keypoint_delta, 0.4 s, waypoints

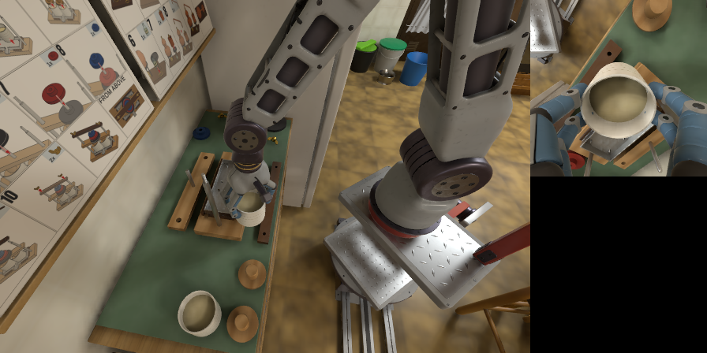R -41 535 335, -3 100 -1, -85 -3 -52, 69, tips 19 -43 146, 18 42 146, -18 42 146, -18 -42 146. Base. Camera 688, 0 79 61, 100 0 0

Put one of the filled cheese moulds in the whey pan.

R475501597490499493514501509t499538489i500446479m500446478r500554478
